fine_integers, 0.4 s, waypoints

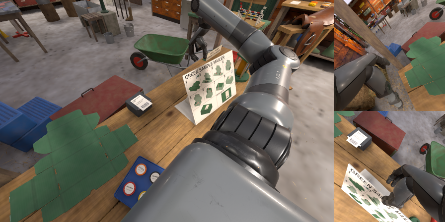R 399 -645 301, -50 1 -86, 86 -2 -50, 39, tips 16 19 124, 26 75 125, 6 75 124, -13 40 67. L 462 329 357, 0 0 -100, -100 0 0, 96, tips 17 13 122, 29 -106 123, 6 -107 125, -18 -107 121. Base. Head -48 51. Camera 102 -57 644, 42 -47 -78, -74 -67 0
39905,-64459,30132,-19452,-18979,5112,3882,1627,1932,12370,2606,7461,12463,560,7468,12429,-1312,4041,6680,46199,32917,35685,22212,-22214,-13,9600,1692,1272,12194,2906,-10602,12347,560,-10694,12458,-1799,-10700,12100,0,0,0,-8397,8906

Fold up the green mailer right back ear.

43004,-55346,31278,-18163,-21186,4377,4566,1710,1524,12370,2608,7786,12463,560,7782,12430,-1314,4041,6691,46183,32820,35748,22207,-22215,-10,9600,1692,1272,12194,2906,-10602,12347,560,-10694,12458,-1799,-10700,12100,-26,0,1,-8392,8888
